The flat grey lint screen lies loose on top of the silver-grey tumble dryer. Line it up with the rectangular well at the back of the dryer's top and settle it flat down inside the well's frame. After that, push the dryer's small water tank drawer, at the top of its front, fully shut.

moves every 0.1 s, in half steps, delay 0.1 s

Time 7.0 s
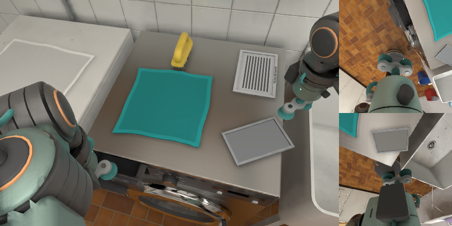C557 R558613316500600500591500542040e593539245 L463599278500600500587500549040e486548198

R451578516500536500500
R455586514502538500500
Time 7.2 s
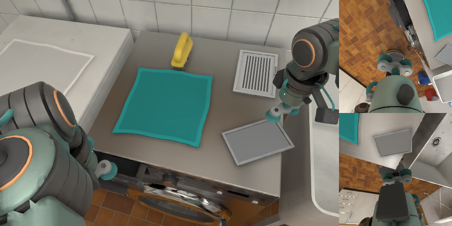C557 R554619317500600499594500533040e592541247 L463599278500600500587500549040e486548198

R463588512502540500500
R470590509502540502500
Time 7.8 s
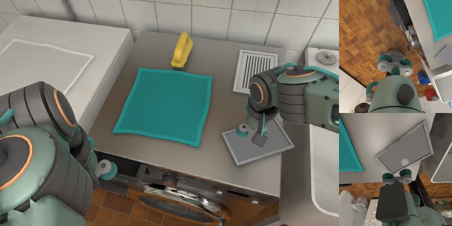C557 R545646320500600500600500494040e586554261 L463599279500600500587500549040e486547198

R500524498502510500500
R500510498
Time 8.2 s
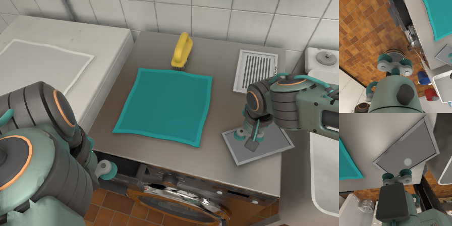C557 R545651320500600500599500487040e585557264 L463599278500600500587500549040e486548198

hold
R500504500
R498512500
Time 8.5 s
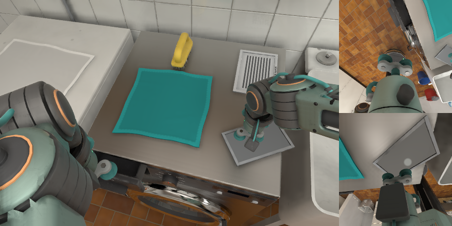C557 R545651320500600500599500487040e585557264 L463599278500600500587500549040e486548198

R498526500
R498536500
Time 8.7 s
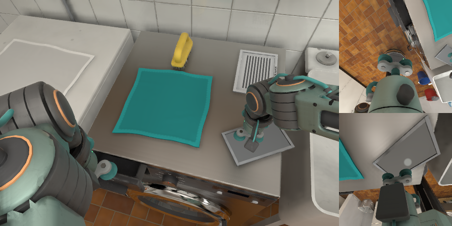C557 R545653320500600500599500487040e585557265 L463599278500600500587500549040e486548198

R500540500
R500538500
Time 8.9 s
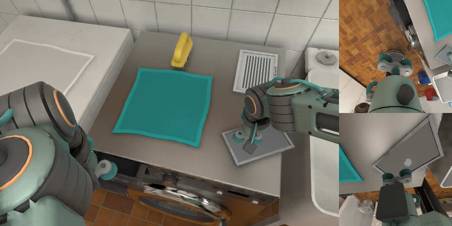C557 R544656320500600500599500487040e584559266 L463599278500600500587500549040e486548198

R500530500
R500522500500500500460
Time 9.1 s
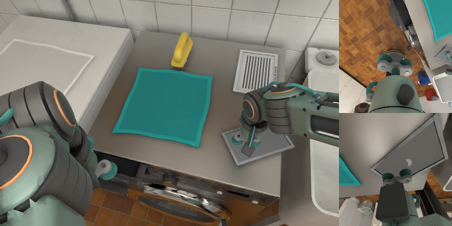C557 R544660320500600500599500487040e583561267 L463599278500600500587500549040e486548198

R500514500
R500508500
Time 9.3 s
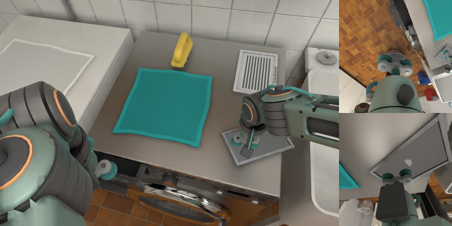C557 R544663320500600500599500487040e583562268 L463599278500600500587500549040e486548198

R500504500
hold
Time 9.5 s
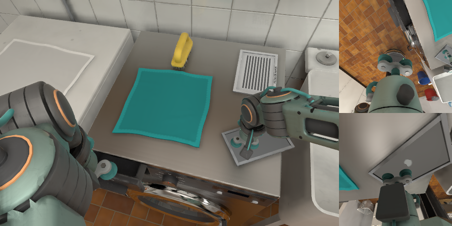C557 R544664320500600500599500487000e583563269 L463599278500600500587500549040e486548198

hold
hold
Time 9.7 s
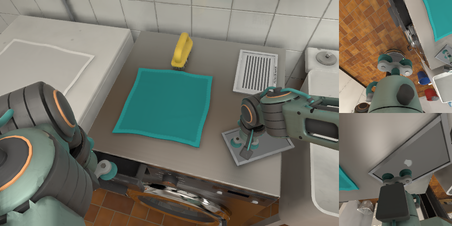C557 R544664320500600500599500487000e583563269 L463599278500600500587500549040e486548198

R502484504
R504466508500498500500
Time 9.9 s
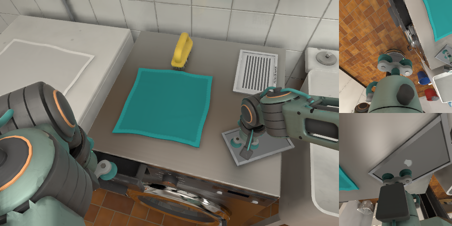C557 R544664320500600500599500487000e583563269 L463599278500600500587500549040e486548198

R507456520500486500500
R511458532500472500500
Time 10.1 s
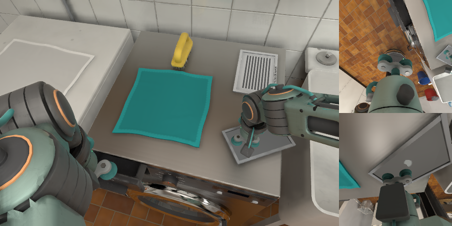C557 R545660321500600500599500489000e583561267 L463599278500600500587500549040e486548198

R516464543500464500500
R518474549500460500500
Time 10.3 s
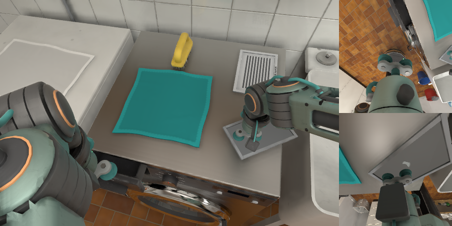C557 R546656324500600500600500497000e583561267 L463599278500600500587500549040e486548198

R518484553500462500500
R521488555500462500500
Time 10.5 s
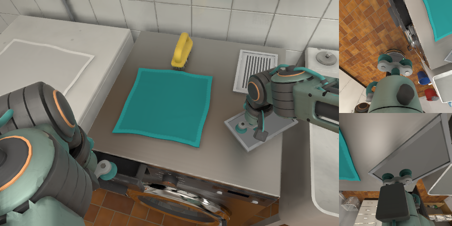C557 R547653329500600500599500511000e583561268 L463599278500600500587500549040e486548198

R521494555500462500500
R521498555502460500500
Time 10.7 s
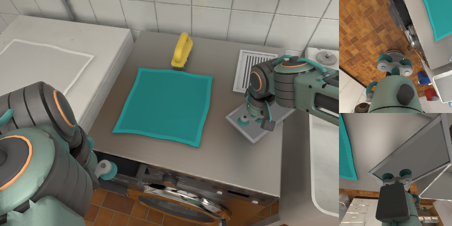C557 R549652335500600500597500525000e583564270 L463599278500600500587500549040e486548198

R520502553502462498500
R521504555502462500500
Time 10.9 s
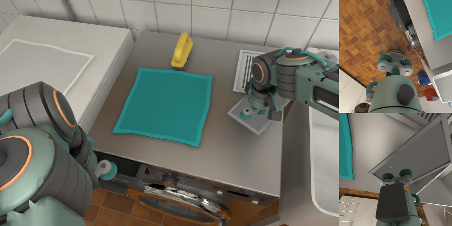C557 R551652340500600500592500538000e583567272 L463599278500600500587500549040e486548198

R521508555500462500500
R521510555500462500500
